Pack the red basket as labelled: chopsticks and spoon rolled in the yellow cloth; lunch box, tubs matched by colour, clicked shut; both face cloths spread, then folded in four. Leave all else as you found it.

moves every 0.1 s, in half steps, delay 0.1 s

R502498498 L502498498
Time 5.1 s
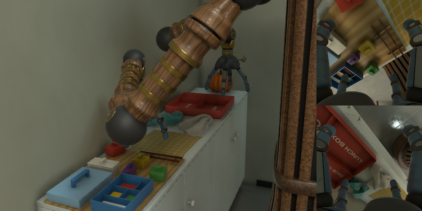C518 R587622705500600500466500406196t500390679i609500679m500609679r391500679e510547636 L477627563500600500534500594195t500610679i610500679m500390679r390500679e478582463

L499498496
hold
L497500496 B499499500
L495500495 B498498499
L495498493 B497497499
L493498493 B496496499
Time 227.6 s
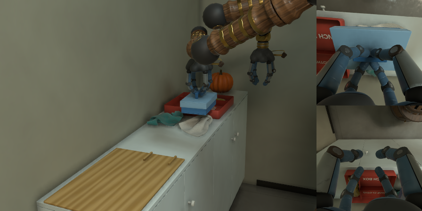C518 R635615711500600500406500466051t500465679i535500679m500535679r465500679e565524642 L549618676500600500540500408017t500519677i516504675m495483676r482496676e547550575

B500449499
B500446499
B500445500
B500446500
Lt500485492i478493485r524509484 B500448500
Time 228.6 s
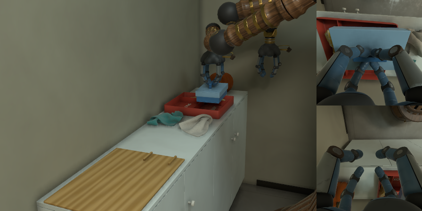C518 R658616758500600500406500466051t500465679i535500679m500535679r465500679e587524686 L571618724500600500540500408017t500519677i516504675m495483676r482496676e568550620

hold
hold
hold
hold
hold
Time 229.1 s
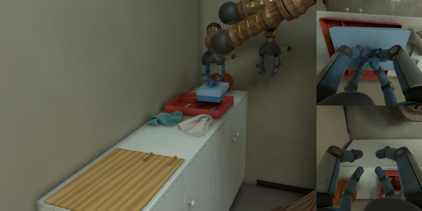C518 R658615759500600500406500466051t500465679i535500679m500535679r465500679e587524687 L572618725500600500540500408017t500519677i516504675m495483676r482496676e568550621

hold
Lt500485491m506521487
hold
hold
hold
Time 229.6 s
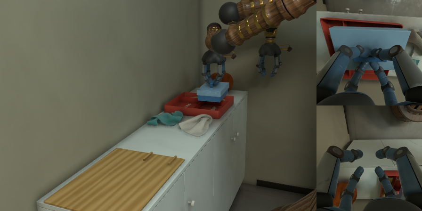C518 R659616760500600500406500466051t500465679i535500679m500535679r465500679e587524688 L572618726500600500540500408017t500519677i516504675m496483676r482496676e569550621

hold
hold
hold
hold
hold
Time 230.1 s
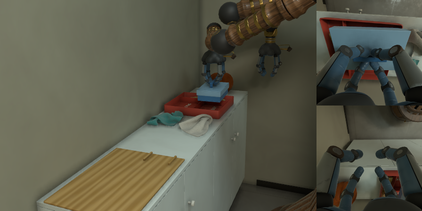C518 R659616760500600500406500466051t500465679i535500679m500535679r465500679e587524688 L572618726500600500540500408017t500519677i516504675m496483676r482496676e569550621

L495510495500502500500
L489528495500504500500
L489536495500504500500
L494536497502504500500
L497536496
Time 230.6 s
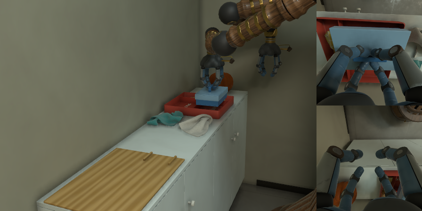C518 R659616760500600500406500466051t500465679i535500679m500535679r465500679e587524688 L570626725500600500537500407017t500519677i516504675m496483676r482496676e570553621

L499536496
L501536496
L504534497
L502518498
hold
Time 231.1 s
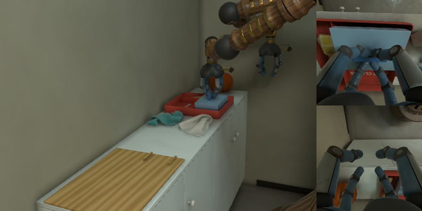C518 R659616760500600500406500466051t500465679i535500679m500535679r465500679e587524688 L570637725500600500537500407017t500519677i516504675m496483676r482496676e573556621

hold
hold
hold
hold
L502492498
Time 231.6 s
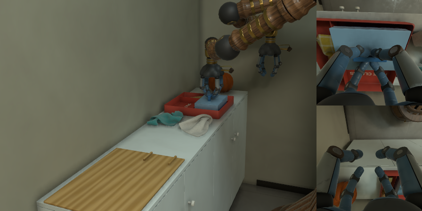C518 R659616760500600500406500466051t500465679i535500679m500535679r465500679e587524688 L570637725500600500537500407017t500519677i516504675m496483676r482496676e573556621

L502490500
hold
hold
hold
L501494496
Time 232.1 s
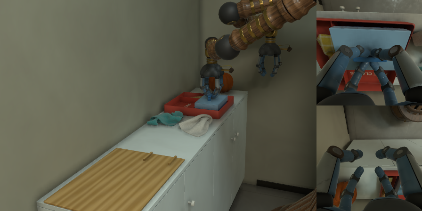C518 R659616760500600500406500466051t500465679i535500679m500535679r465500679e587524688 L570636726500600500537500407017t500519677i516504675m496483676r482496676e573556621

L501498496
L501502496
L502502498
L502502498
L502502498m505521487r524510484
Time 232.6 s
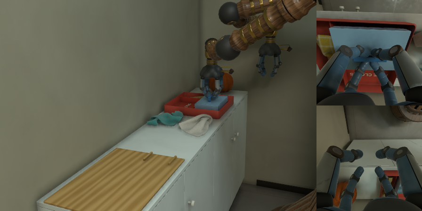C518 R659616760500600500406500466051t500465679i535500679m500535679r465500679e587524688 L570638726500600500537500407017t500519677i516504675m496483676r482496676e574556621

L501502496
L501504496e501494508
L501508496e501494508
L501492496e505500505
Le506504503
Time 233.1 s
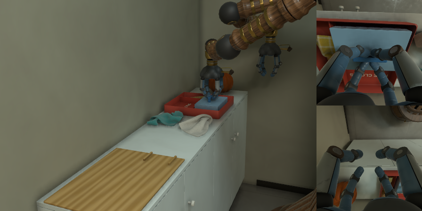C518 R659616760500600500406500466051t500465679i535500679m500535679r465500679e587524688 L570639726500600500537500407016t500519677i516504675m496483676r482496676e574556622

hold
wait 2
L502494498
L502498498t500491495i486496492m503513493r515504492
Lt500498499i498499499m501502499r503501499
L501500496t500501500i501500500m500499500r499500500
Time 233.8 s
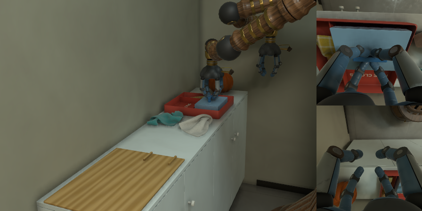C518 R659616760500600500406500466051t500465679i535500679m500535679r465500679e587524688 L570639726500600500537500407019t500520677i517505676m495482676r481495677e574557622

Lt500501500i501500500m500499500r499500500
Lt500502499i502499499m500499499r499501499
Lt500502500m501498500r498501500
Lt500509501i510498501m502490501r491502501
Lt500517501i520496503m504481502r481504502
Lt500517501i520496503m504481502r480504502
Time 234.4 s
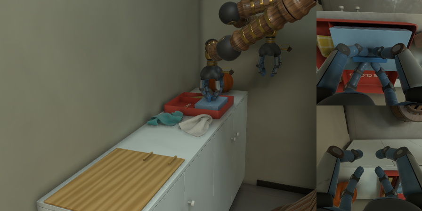C518 R659616760500600500406500466051t500465679i535500679m500535679r465500679e587524688 L570639726500600500537500407039t500531678i527503677m497472677r471497677e574557621

Lt500510501r488503502
hold
hold
hold
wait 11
R487490492 L500482498
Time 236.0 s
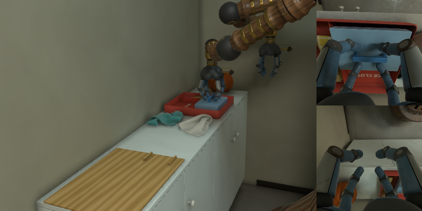C518 R659616760500600500406500466051t500465679i535500679m500535679r465500679e587524688 L570639726500600500537500407062t500541679i541500678m500459679r459500679e574557621

R472482486 L499466496
R455476478 L499448492
R442476471500498500500 L496438486
R431478467 L490436471e469486480
R425484463 L482442452
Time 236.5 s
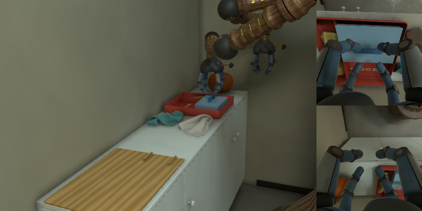C518 R645611754500600500406500466051t500465679i535500679m500535679r465500679e584516674 L569626723500600501537501407062t500541679i541500678m500459679r459500679e569555617

R422490462 L474452439498502500500
R422494462 L473462431
R422496462 L473468429500502498500
R422496462e503482429 L471470429500504498500e468506442
R422494462e506486435 L471474429
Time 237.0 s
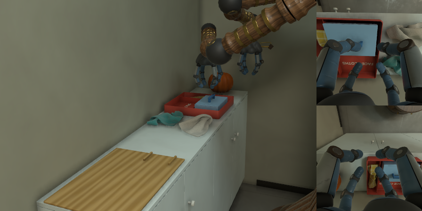C518 R624609745500600500406500466051t500465679i535500679m500535679r465500679e582509654 L561615705500600501535501406062t500541679i541500678m500459678r459500679e560558601

R422494462 L468480426
R422496462 L468488426498500500500
R422496462 L468492426
R420496462 L468496426e478504436
R423496464 L468496426e467486432
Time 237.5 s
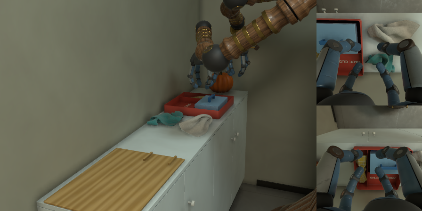C518 R602608735500600500406500466051t500465679i535500679m500535679r465500679e585504637 L552612685500600501534501406062t500541679i541500678m500459678r459500679e554561582

R425496463 L466496426e465476432
R425494463 L468496428e467470432
R433496468 L473496435e476478441
R444496475 L479496446e488492453
R459498481 L483498460
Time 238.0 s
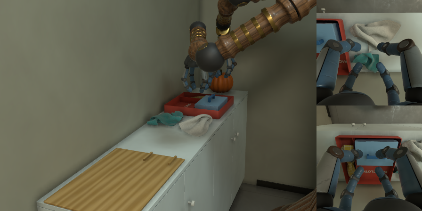C518 R582607726500600500406500466051t500465679i535500679m500535679r465500679e587501628 L543612667500600501534501406062t500541679i541500678m500459678r459500679e547557564

R472498488 L488498473
R487498494 L496498486
hold
R502500502
hold
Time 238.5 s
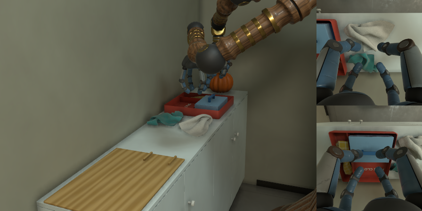C518 R578607724500600500406500466051t500465679i535500679m500535679r465500679e588500626 L542611663500600500534500406062t500541679i541500678m500459678r459500679e547557561

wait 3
L502500502
hold
hold
L504498501
hold
L504504497500502502500r501500499
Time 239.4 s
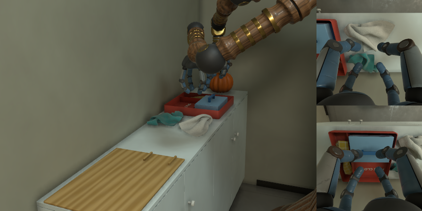C518 R578607724500600500406500466051t500465679i535500679m500535679r465500679e588500626 L542612664500600500534500406062t500541679i541500678m500459678r459500679e547557561

L502514488503506506500t500495498i495500498m500505498r507500497
L501528478507510509500t500497500i499500500m500501500r503500500
L502538469509514511500t500498500i498500500m500502500r502500500
L503548463510518513500t500494498i490500497m500510497r509500497
L501552460510520517500t500500501i498500501m500502501r500500501e521522431
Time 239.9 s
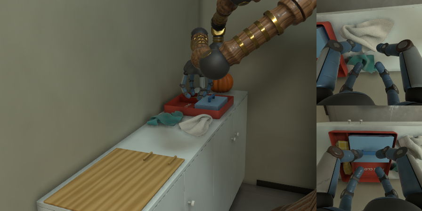C518 R578607724500600500406500465051t500465679i535500679m500535679r465500679e588500626 L541620658492599507524509403053t500536678i536500677m500463677r465500677e551563549

L503556459511520519500t500496499i495500499m500505499r506500499e523520426
L502556457512520517500t500503501i504500502m500496502r495500502e528520424
L503556459512520517500e532520423
L501556460510518517500e533516427
L504558465510516513500e530514440
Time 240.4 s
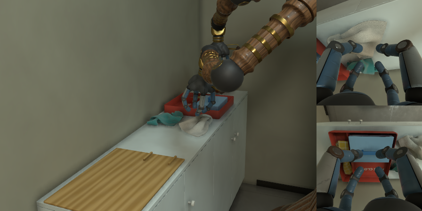C518 R578607724500600500406500466051t500465679i535500679m500535679r465500679e587500627 L541636647479595521503522402054t500537678i536500678m500463679r463500678e558568528

L503562473507512509500
L502560484505508507500
L503552494
L502542500
L502532502
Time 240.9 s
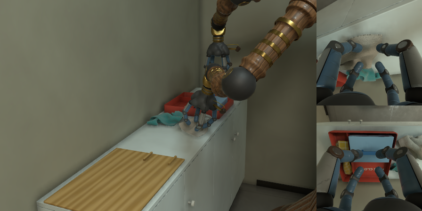C518 R578607724500600500406500466051t500465679i535500679m500535679r465500679e587500627 L540651643475593526495526404055t500537678i537500679m500463679r463500679e565572522

L502520500
hold
hold
hold
L502500500
L502504502
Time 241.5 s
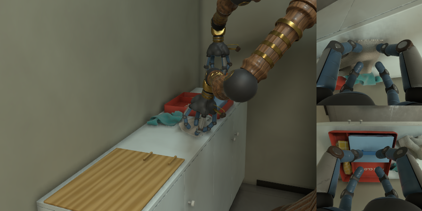C518 R578607724500600500406500465051t500465679i535500679m500535679r465500679e587500627 L540654643475593526495526404055t500537678i537500679m500463679r463500679e565573522

L502506502
L502506502
hold
hold
Lt500501501i501500501
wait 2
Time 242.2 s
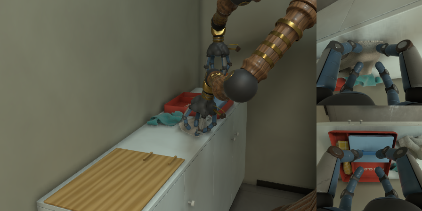C518 R578607724500600500406500466051t500465679i535500679m500535679r465500679e587500627 L540655643475593526495525403054t500536678i536500679m500463679r463500679e566573522

L504502499t500496500i496500500m500504500r504500500
L504504499
L504504499t500496500i496500500m500505500r505500500
L506502497t500497501i496501501m500505500r505500500
L506502497t500497501i497501501m500505500r505500500
Lt500497501i496501501m500505500r505500500
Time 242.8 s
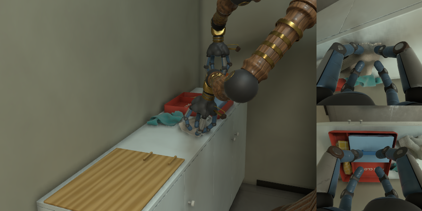C518 R578607724500600500406500466051t500465679i535500679m500535679r465500679e587500627 L541656642475593526495526403040t500529678i529499679m500469679r469500679e566573521

L504504499t500496501i495501500m500505500r505500500
L506504497t500496500i495501500m500505500r505500500
Lt500496500i495501500m500505500r505500500
L506502499t500496501i496501501m500505500r505500500
L506502497i496501501m500505500r505500500
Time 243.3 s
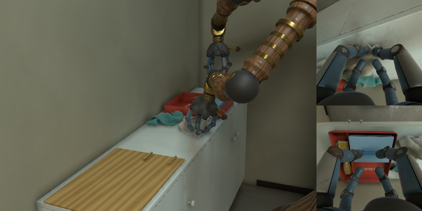C518 R578607724500600500406500466051t500465679i535500679m500535679r465500679e587500627 L542656641475593526495526403025t500521678i522499679m500476679r477500679e567574521

L506504497t500496501i495501500m500506500r505500500
Lt500496500i495501500m500506500r505500500
L506504499t500496500i495501500m501506499r506500500
L506504499t500496500i495501500m501507499r506500499
L506502499t500496500i495501500m501507499r506500499
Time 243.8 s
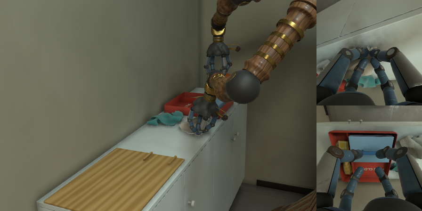C518 R578607724500600500406500466051t500465679i535500679m500535679r465500679e587500627 L542656641475593526495526403013t500514679i515498679m499482680r484500679e567574520

L506502499t500496500i497502500m501508499r506500500
Lt500495500i499502499m501504498r505500500
Lt500498500r506500500
Lt500499499r508500500
L504504501r508500501
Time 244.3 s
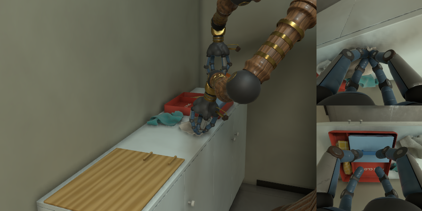C518 R578607724500600500406500465051t500465679i535500679m500535679r465500679e587500627 L543656640475593526495526403009t500512680i515498679m499483681r490500681e567574520

Lt500498499m501504498r509500499
Lt500492496i490502495m501512494r512501491
Lt500486493i482501490m501520489r520501485
Lt500483490i476502485m501525484r524501480
Lr524501482
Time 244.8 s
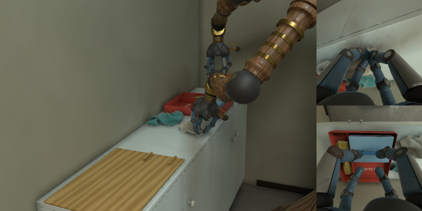C518 R578607724500600500406500466051t500465679i535500679m500535679r465500679e587500627 L543656640475593526495526403005t500511679i514498679m498486679r493499680e567574520

hold
Lm502523486
L502496500498502498500i477502486
L502488498496504499500
L501484496496506499500
L503482496496506499500
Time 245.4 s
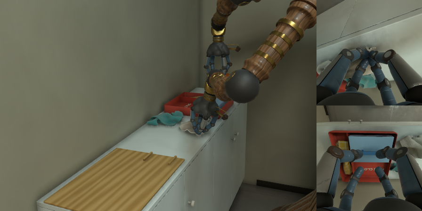C518 R578607724500600500406500466051t500465679i535500679m500535679r465500679e587500627 L543655640476594525493524403004t500511679i514498679m498487679r493499680e565572520

L503480496496506499500
L501482496496506499500
L501488496496504499500
L502494498
hold
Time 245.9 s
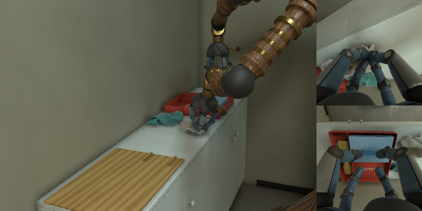C518 R578607724500600500406500466051t500465679i535500679m500535679r465500679e588500627 L543651638479595522489520403004t500511679i514498679m498487679r493499680e563569520

hold
R499500496500494500500t500498500i502500500m500502500r498500500 L500498498500502500500
R493502491500486500500 L499498494500504500500
R488504485500478500500 L497498490500506500500
R483504480500472500500 L494500487500508500500
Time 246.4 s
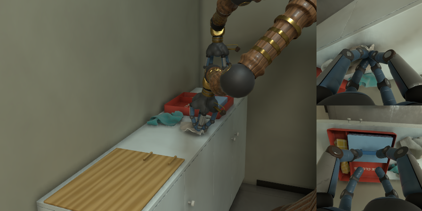C518 R576608722500600500410500457054t500463679i536500679m500537679r463500679e588501625 L542651637480595523487520403004t500511679i514498679m498487679r493499680e562568518

R481504478500468500500 L494500485500510500500
R479506477500466500500 L494498485502512500500
R479506477500466500500 L494498487502510500500
R479506477500466502500 L494498485500510500500
R479506477500464502500 L494498485500510500500
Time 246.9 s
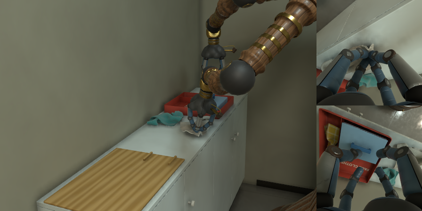C518 R570610715500600500428500431055t500463679i537500679m500537679r463500679e590503620 L540652633482595525477521405004t500511679i514498679m498487679r493499680e561564513

R479506477500464500500 L494498485500510498500
R479506475500466500500 L494498485500510498500e488476487
R479506477500466500500 L492498485500512500500
R479506477498466500500 L494500485500512500500
R481506476498466500500e507518489 L492500485500510500500
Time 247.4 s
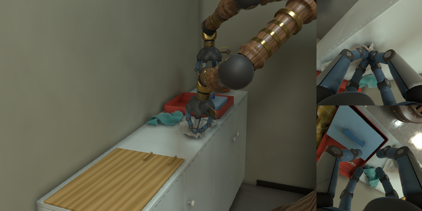C518 R563612709500600500455500411055t500463679i537500679m500537679r463500679e592504615 L538652628485595527468521408004t500510679i514498679m498487679r492499680e559558509

R479506477500466502500e510518483 L492498485500510500500
R479506477500466502500 L492498485500510500500
R479506477500466500500 L492498485500510500500
R479506475500466500500 L492500487500510500500
R479508475498464502500 L492500487500510500500
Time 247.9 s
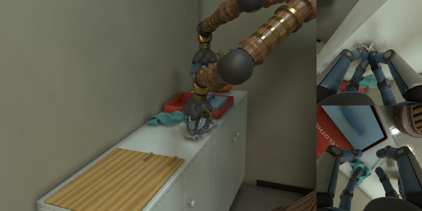C518 R556614702500600500487500401055t500463679i537500679m500537679r463500679e595508611 L535652624488595529459522411004t500510679i514498679m498487679r492499680e557554506

R479510475498464502500 L490498485500510500500
R476514471496466503500 L490498485500512498500
R476516469494468503500 L490498487500512498500
R475522465492468503500 L490498487500510500500
R473526461490466503500 L490498487500510500500
